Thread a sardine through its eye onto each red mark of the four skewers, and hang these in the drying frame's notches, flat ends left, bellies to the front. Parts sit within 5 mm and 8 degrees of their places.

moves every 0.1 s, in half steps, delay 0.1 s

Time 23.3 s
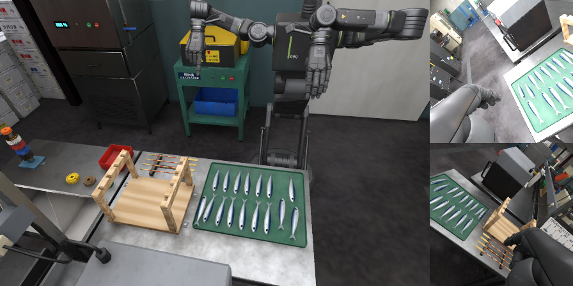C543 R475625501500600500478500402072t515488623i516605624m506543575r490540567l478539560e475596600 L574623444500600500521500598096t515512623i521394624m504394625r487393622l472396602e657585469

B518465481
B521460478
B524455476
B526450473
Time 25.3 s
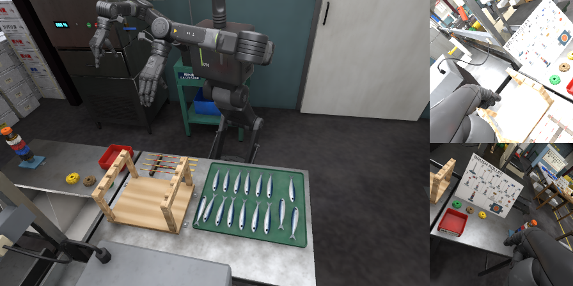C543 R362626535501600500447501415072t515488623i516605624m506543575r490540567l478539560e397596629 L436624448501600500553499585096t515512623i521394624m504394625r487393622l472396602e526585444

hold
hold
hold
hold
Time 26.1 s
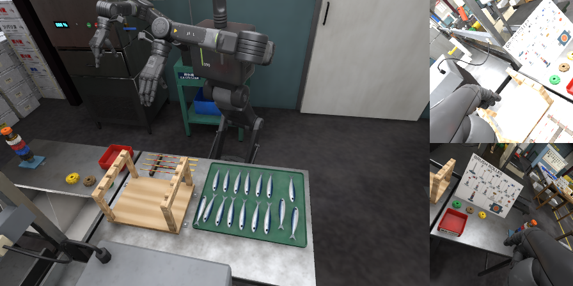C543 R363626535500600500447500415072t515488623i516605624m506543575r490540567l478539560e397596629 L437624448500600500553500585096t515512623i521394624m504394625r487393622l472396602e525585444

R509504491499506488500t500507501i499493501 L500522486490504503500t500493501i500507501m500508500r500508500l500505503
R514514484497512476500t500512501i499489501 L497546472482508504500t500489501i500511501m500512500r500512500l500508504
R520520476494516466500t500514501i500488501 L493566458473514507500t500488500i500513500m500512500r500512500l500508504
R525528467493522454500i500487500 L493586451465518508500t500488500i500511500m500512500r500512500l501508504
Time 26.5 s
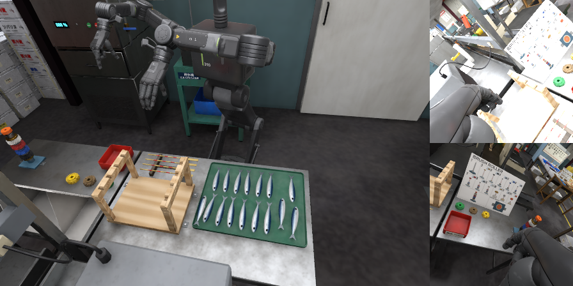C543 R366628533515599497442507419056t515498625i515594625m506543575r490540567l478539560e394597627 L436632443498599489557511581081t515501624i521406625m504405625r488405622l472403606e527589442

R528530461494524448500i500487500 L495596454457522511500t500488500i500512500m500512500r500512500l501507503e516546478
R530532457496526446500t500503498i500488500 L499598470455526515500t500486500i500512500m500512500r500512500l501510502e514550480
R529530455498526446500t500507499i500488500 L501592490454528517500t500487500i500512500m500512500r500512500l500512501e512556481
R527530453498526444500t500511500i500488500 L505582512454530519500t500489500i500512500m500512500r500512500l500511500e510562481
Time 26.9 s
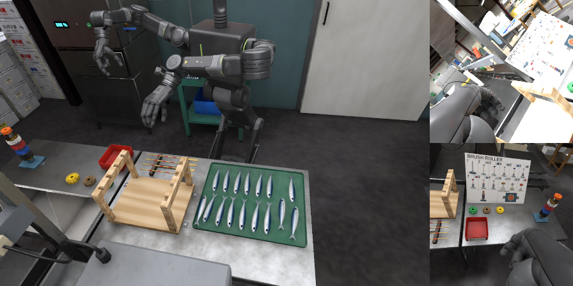C543 R372634524548587489434527430040t515506624i515579625m506543575r490540567l478539560e387604620 L434651436485591462567538564051t515486624i521421625m504420625r488419622l473416609e530599438

R527528453500526446500t500511500i500490500 L509570529454532521500t500491500i500512500m500512500r500512500l499511500e504562485
R524522457501522454500t500511500i500495500e458620446 L514548541462526520500t500491500i500505500m500507500r500507500l500511500e503552490
R520518464502518462500t500510500i500497500e466628443 L519528542470520519500t500493500i500505500m500505500r500505500l500504500e497540494
R518512466501514468500t500501500i500496500e478596448 L519516542474518517500t500497500m500503500r500503500l500505500
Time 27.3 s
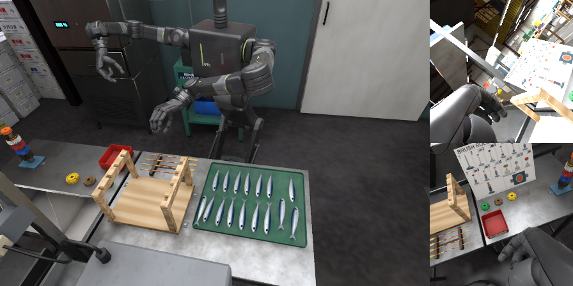C543 R377639515571567479437549440022t515520624i515570625m506543574r490540567l478539560e380624611 L436661442464575444569561538029t515475624i521431626m504431625r488430622l473428609e530610435

R518514464502514466500t500499500i500499500 L525518548474516519500i500502500m500501500
R525518453503518457500t500503500 L534526557474514521500t501492498i500506499m500503499
R528520445507522449500t501511498i501491498m500500499r500500499l501500499 L536540558478506520500t500499500i500502500m500501500
R530522438508524445500t500502500i499500500m500501500l501500500 L533560545490494517500t500493498i500504499m500503499e479610510
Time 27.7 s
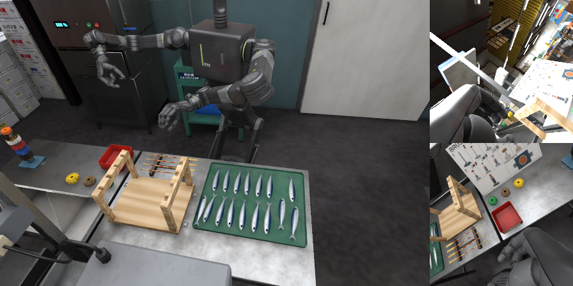C543 R382642506584545470447567448017t515523624i515567625m506543574r490540566l479539559e377636601 L441666452450559436563575520020t516470623i521436625m504434625r488433622l472431609e529620435

R525520437508524445500t500502500i500499500m499500500 L529584527501480512500t499503501i500498500m500500501e494646519
R527520435508524443500i499505501m500500501 L529606511511466507500e516678535
R527516437508522447500 L533616507517460504500e528688557
R526514443509518451500 L543620509517456506500e539684578
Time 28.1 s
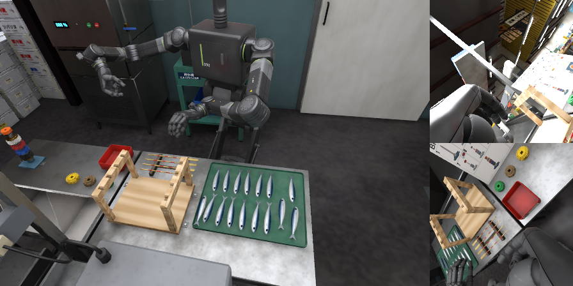C543 R387645492590512458469586460016t515525624i515568625m506544575r490540566l479539559e377646592 L447685455460560431553577536023t515472624i521434625m504434626r488433622l472431609e531653441

R521508455506514461500 L550610515513456507500e542660590
R515504470505510473500 L552592516511460507500m500500499e538626590
R508502483502506486500 L546572515507468505500e532590577
R505500493501504494500 L535548510503478506500e524556554
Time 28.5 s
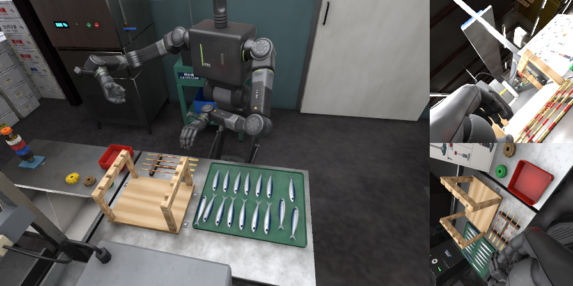C543 R389646485587496451485592464016t515525624i515568626m506544575r490540566l479539559e378651587 L457705458477564427537575554024t515473624i521434625m504434625r488433622l472431609e539679458

L523526504500488504500e513530531
hold
hold
L502498500
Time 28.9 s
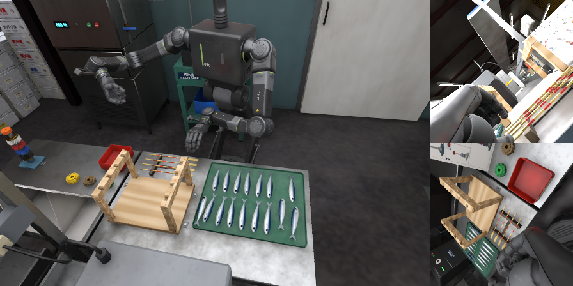C543 R389646485587495451485592465016t515525624i515568626m506544575r490540566l479539559e378651587 L459708458480564426533576556024t515473624i521434625m504434625r488433622l472431609e541683462

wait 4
R504496500 L504498498
hold
hold
R504498500
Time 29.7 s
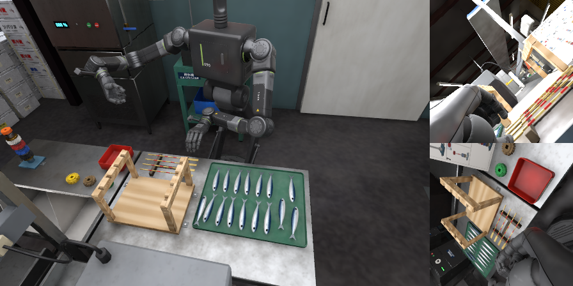C543 R389645485587495451485592465016t515525624i515568626m506544575r490540566l479539559e378651587 L460708458480564426533576556024t515473624i521434625m504434625r488433622l472431609e541682462

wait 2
L500502498
L499508492502498500500e505508512
L496518484e514516519
L496526478e518520522
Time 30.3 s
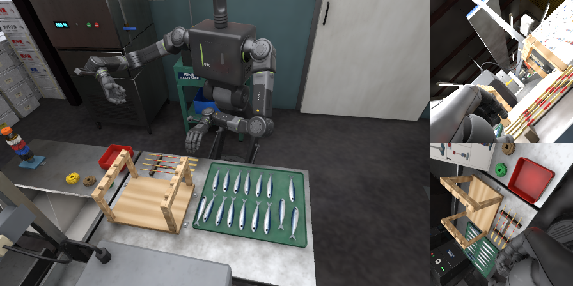C543 R390645485587495451485592465016t515525624i515568626m506544575r490540566l479539559e378651588 L459709457480565426533575557024t515473624i521434625m504434625r488433622l472431609e542684463

L493528475e516518520
L493524475e510512515
L496518480
L499510488
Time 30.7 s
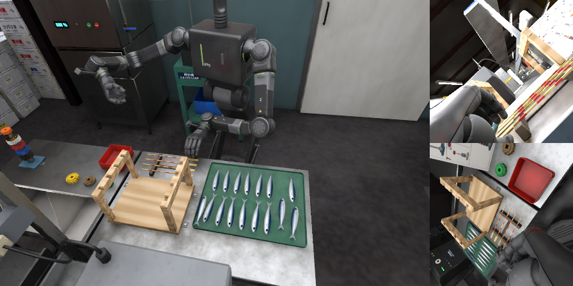C543 R390645485587495451485592465016t515525624i515568626m506544575r490540566l479539559e378651588 L458715452481565426533575557024t515473624i521434625m504434625r488433622l472431609e544686466

hold
L502500498
hold
Lt500495500i500504500m500504500r500505500l500506500
hold
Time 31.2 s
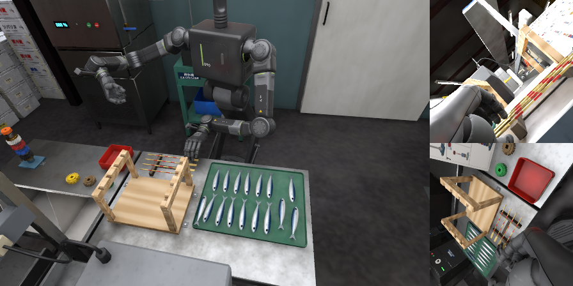C543 R390645485587495451485592465016t515525624i515568626m506544575r490540566l479539559e378651588 L457716451480565426533575557024t515473624i521434625m504434625r488433622l472431609e544686466

Lt500495500i500504500m500504500r500505500l500506500
Lt500495500i500504500m500504500r500505500l500506500
Lt500496500i500504500m500504500r500505500l500506500
Lt500495500i500504500m500504500r500505500l501506500
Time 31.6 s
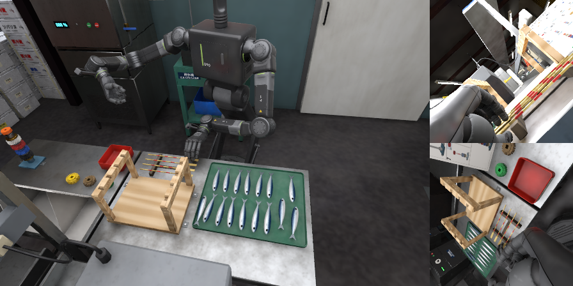C543 R390645485587495451485592465016t515525624i515568626m506544575r490540566l479539559e378651588 L457716451480565426533575557012t515467624i521439625m504439625r488440622l472439610e544686466

Lt500495500i500504500m500504500r500505500l501506500
Lt500495500i500504500m500504500r500505500l500505500
Lt500495500i500505500m500504500r500505500
Lt500498500i500502500m500504500r500504500
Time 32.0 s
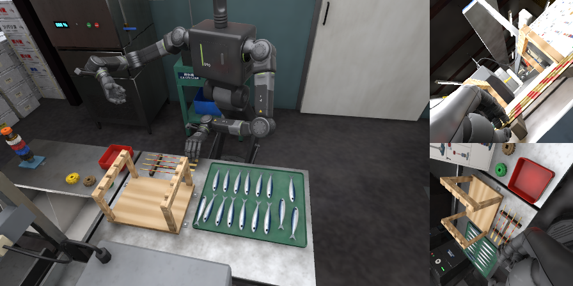C543 R390645485587495451485592465016t515525624i515568626m506544575r490540566l479539559e378651588 L457716451480565426533575557003t515462625i521443626m504444625r488446622l472446610e544686466

Lt500500499i500500499m500504500
Lt500493498i500504499m500500499r500503500l501502500
Lt502483494i499509497m500502498
Lt503474490i499514495m500504497
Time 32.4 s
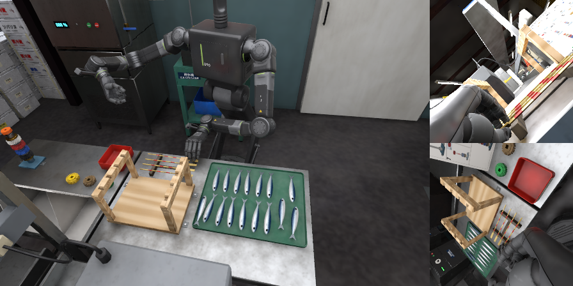C543 R390645485587495451485592465016t515525624i515568626m506544575r490540566l479539559e378651588 L457716451480565426533575557001t515461625i521444626m504446625r487449622l472448610e544686466

L502494500t503473488i499515493m500506497r501504498
L502484502t503475489
L504470504t502476489r501505497
L505454506i498516494
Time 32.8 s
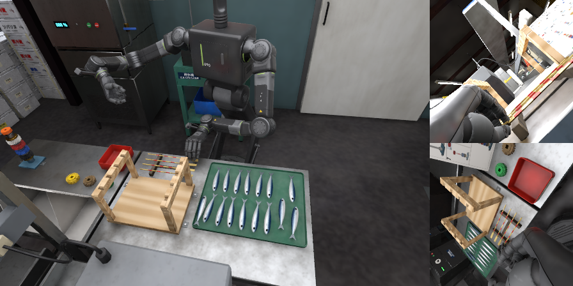C543 R390645485587495451485592465016t515525624i515568626m506544575r490540566l479539559e378651588 L457714451480565426533575557000t516458624i522444625m504447624r488450622l473449610e545686466

L505448506m501505498
L502456504
L502472504
L502486502i500517493r500502499
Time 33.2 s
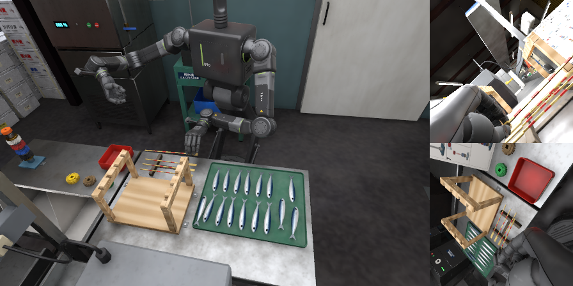C543 R390645485587495451485592465016t515525624i515568626m506544575r490540566l479539559e378651588 L458705452480565426533575557000t516458624i520444626m504447624r488451621l473449610e545685464

hold
hold
Le503506508
Le515520527
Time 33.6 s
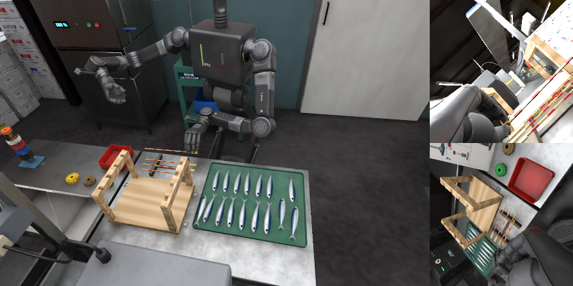C543 R390645485587495451485592465016t515525624i515568626m506544575r490540566l479539559e378651588 L458704453480565426533575557000t516458624i520444626m504447624r487451621l473449610e545685465

Le525534548
Le529540563
Le528540569
Le524538574
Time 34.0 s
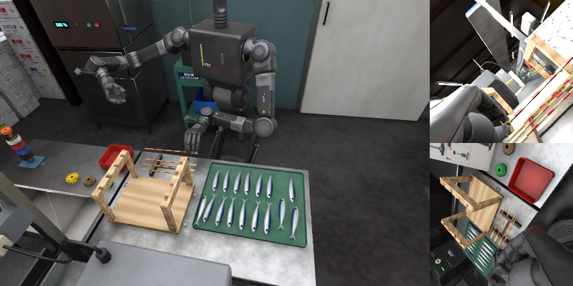C543 R390645485587495451485592465016t515525624i515568626m506544575r490540566l479539559e378651588 L458704453481565426533575557000t516458624i520444626m504447624r487451621l473449610e550692476

Lt500476489e521536578
Le517532581
Le511526581
L500496498500504502500e510516555
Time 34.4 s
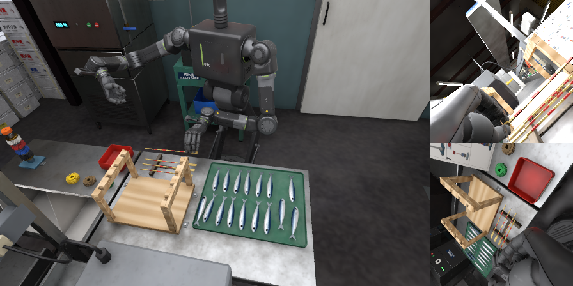C543 R390645485587495451485592465016t515525624i515568626m506544575r490540566l479539559e378651587 L458704453481565426533575557000t515458624i520444626m504447624r487451621l473449610e554699491

L498492496500508502500
L493484493500516504500
L487476487501524506500
L480466484501536508500
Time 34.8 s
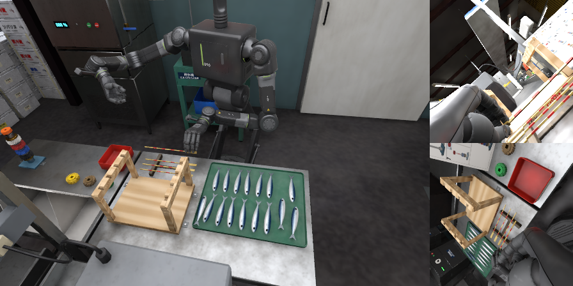C543 R390645485587495451485592465016t515525624i515568626m506544575r490540566l479539559e378651587 L456703452474565428536575555000t515458624i520444626m504447624r487451621l473449610e557698491

L476458482501546508500
L474452481501552508500
L474450481503554510500
L474448483503554510500e537442416
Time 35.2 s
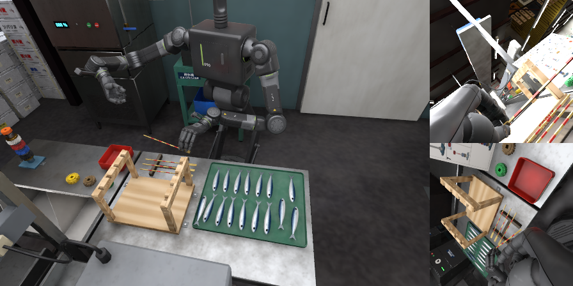C543 R390645485587495451485592465016t515525624i515568626m506544575r490540566l479539559e378651587 L450694449450563441548577542000t515458624i520444626m504447624r487451621l473449610e565691477

L476446484501554510500e533436418
L478446486501554512500e530434426
L482446486501554512500e524440439
L486446485501554512500
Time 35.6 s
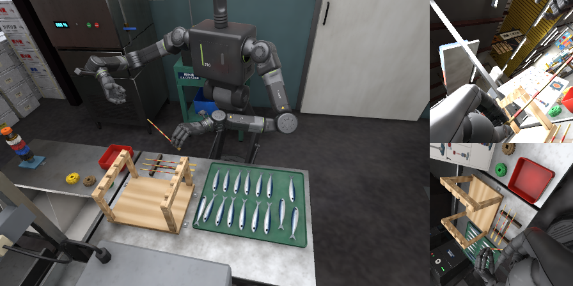C543 R390645485587495451485592465016t515525624i515568626m506544575r490540566l479539559e378651588 L444684447428559464554580524000t515458624i520444626m504447624r487451621l473449610e571679462

L489446487499554512500
L493444489500554514500
L497444490500554514500
L501446492502554516500t499476489i500518492m500504498
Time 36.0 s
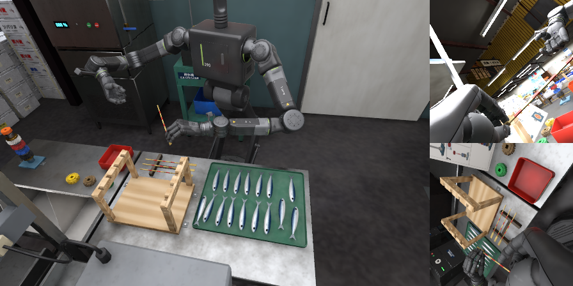C543 R390646485587495451485592465016t515525624i515568626m506544575r490540566l479539559e378651588 L441673446415552493552585504000t515458624i520444626m504447624r487451621l473449610e571673456

L503446492502554518500
L507448493500552518500
L510448495500552518500i495514494
L512448495500552520500
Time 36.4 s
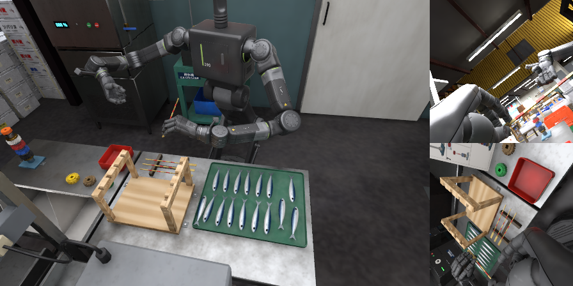C543 R390646485587495451485592465016t515525624i515568626m506544575r490540566l479539559e378651588 L441662445413542524541591487000t515460625i526446625m504447624r487448622l473449610e563672453

L513448495500552522500
L516450498500550522500
L516452500500550522500t502476489i499516493r501505498
L516452500500550522500
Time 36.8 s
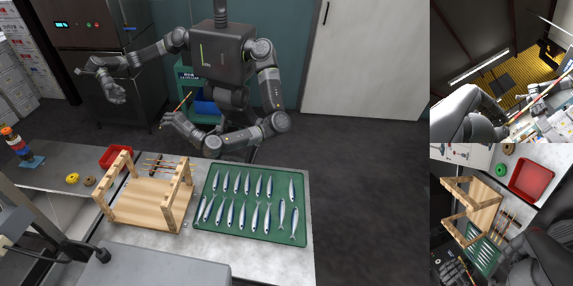C543 R389646485587495451485592465016t515525624i515568626m506544575r490540566l479539559e378651588 L444652445421530554520595477000t513459624i520445626m504446625r487449622l473449610e549668448

L516454500500548520500
L516460502500542518500
L514468502500536516500
L510476503499526512500
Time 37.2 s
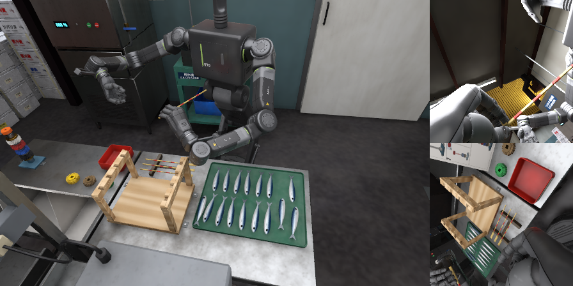C543 R389646485587495451485592465016t515525624i515568626m506544575r490540566l479539559e378651588 L447644446438520576499597474000t513459624i520445626m504447625r487450622l473449610e534662445

L508484503499516506500
L506492501498508502500
Lt503476489
hold
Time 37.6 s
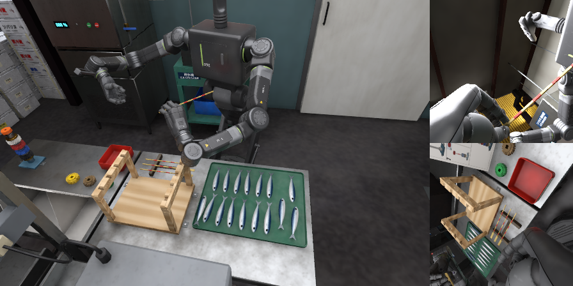C543 R389646485587495451485592465016t515525624i515568626m506544575r490540566l479539559e378651588 L448641446445518582492596474000t513459624i520445626m504447625r487450622l473449610e530660445

L502498502
hold
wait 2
L504496502
hold
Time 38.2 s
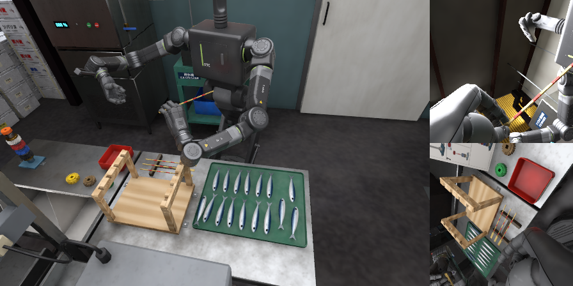C543 R389646485587495451485592465016t515525624i515568626m506544575r490540566l479539559e378651588 L448641446445518582492596474000t514459624i520445626m504447625r487450622l473449610e530660445

L504498502
hold
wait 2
B500501501
B501505507
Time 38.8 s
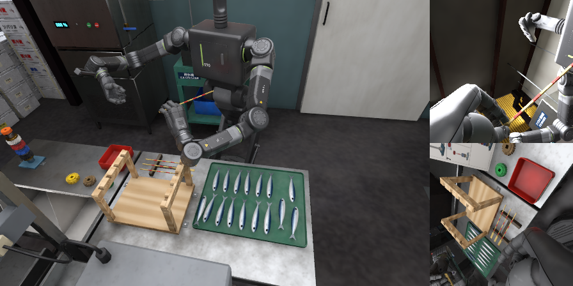C543 R389646485587495451485592465016t515525624i515568626m506544575r490540566l479539559e378651588 L448641447445518582493596474000t514459624i520445626m504447625r487450622l473449610e530660445

Lt504476489 B503511517
B505518527
B507525537
B508531546
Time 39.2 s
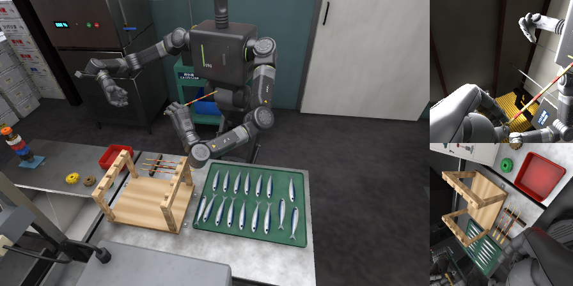C543 R397646474590495456487592464016t515525624i515568626m506544575r490540566l479539559e380651572 L458641440440518578494596474000t514459624i520445626m504447624r487450622l473449610e543660442

B509536553
B510540560
B511545567
B511549573
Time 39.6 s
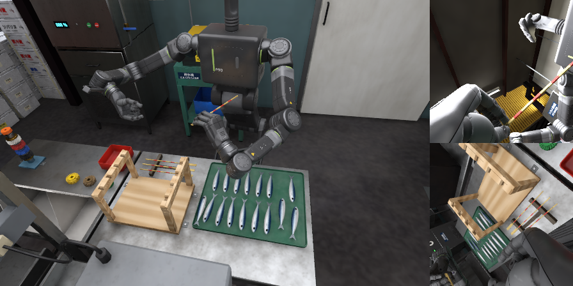C543 R423646446596495472494592462016t515525624i515568626m506544575r490540566l479539559e390651538 L489641422428518567499596473000t514459624i520445626m504447624r487450622l473449610e574660439

B511552577
B511553578
L503496506 B512555581
B512554580
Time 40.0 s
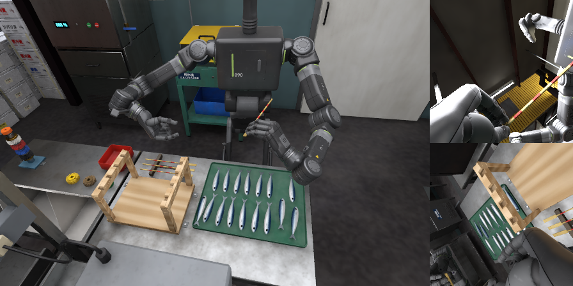C543 R466646415600495495503592462016t515525624i515568626m506544575r490540566l479539559e413651497 L536641407414518548505596474000t514459624i520445626m504447624r487450622l473449610e615660443

B512554581
B511552577
L500498504500500502500 B511549573
Li500517493m500503499 B511545568
